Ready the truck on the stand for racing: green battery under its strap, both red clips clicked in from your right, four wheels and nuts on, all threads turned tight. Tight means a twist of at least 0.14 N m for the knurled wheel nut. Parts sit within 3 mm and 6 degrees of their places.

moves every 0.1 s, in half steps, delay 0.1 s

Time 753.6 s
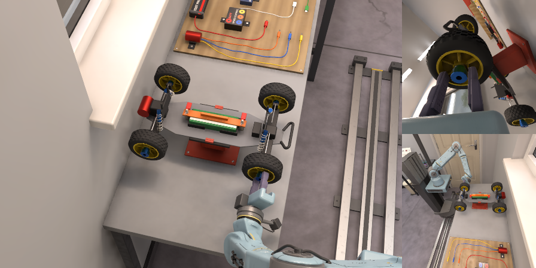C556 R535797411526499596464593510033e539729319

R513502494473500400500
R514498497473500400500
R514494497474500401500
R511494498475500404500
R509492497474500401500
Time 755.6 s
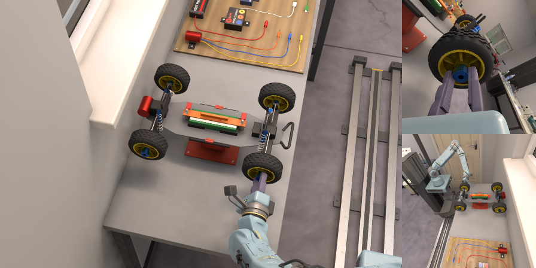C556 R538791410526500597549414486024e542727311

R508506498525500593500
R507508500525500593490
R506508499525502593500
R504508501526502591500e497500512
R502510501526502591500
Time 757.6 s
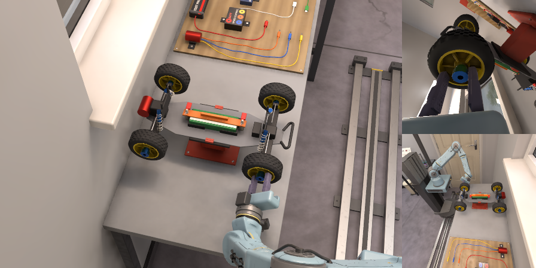C556 R534796411526499596430569520033e539728319

R508508498476500410500
R512506496472500400500
R515504496472500400500
R514500497474500399500
R514498497474500401500
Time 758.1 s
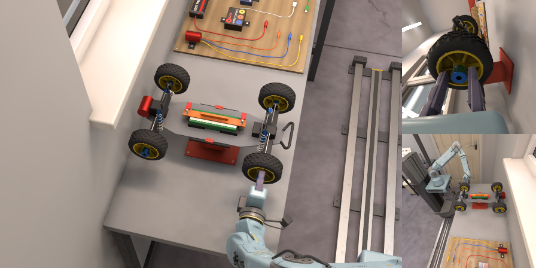C556 R537797410527499596515599497033e539730316

R512496496473500400500
R511492495475500404500
R509490497473500403500
R508488498473500403500
R506488499474500406500
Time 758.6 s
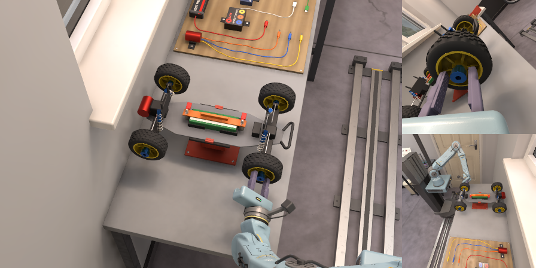C556 R540795409527500596582553477033e540729314

R503488499475500407500
R500486500475500407500
R498486499476500410500
R497488501476498410500
R494490501478500421483
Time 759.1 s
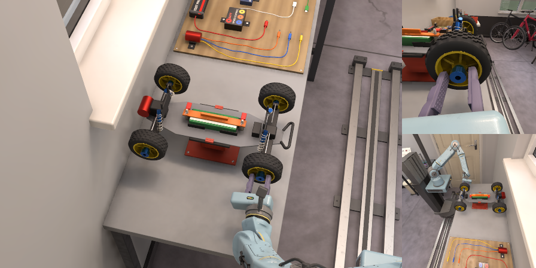C556 R540791409526499596588458476033e542727311

R493496503485500447500
R492502502492500476500
R497502501498500492500
hold
hold
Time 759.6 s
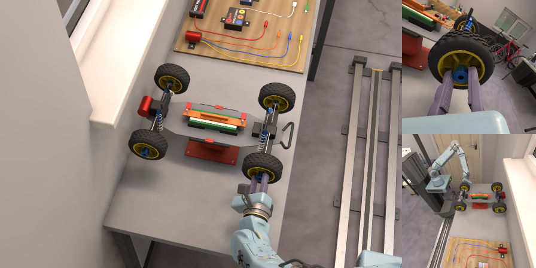C556 R539791410526499597574435480024e541728311

hold
R503500499500500500490
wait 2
R503504499511502538500
R504508498520502578500
R503510499525500593500e497498512
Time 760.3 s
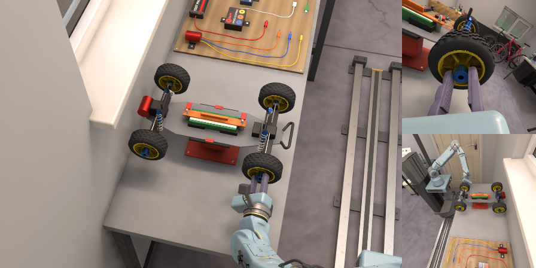C556 R539791410526499596579443478024e541728311

R502510501525500593500
R500510500525500596500
R497510501525500596500
R496510502525500596500
R494508501526500594500
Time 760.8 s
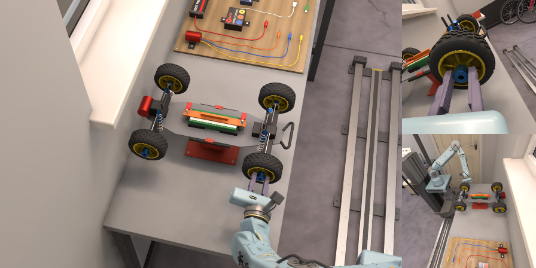C556 R539794410526500596592531475024e540728314

R492508502525500596500
R491506503525500596500
R491504503526500599500
R489502502528500603500
R489500502527500597500
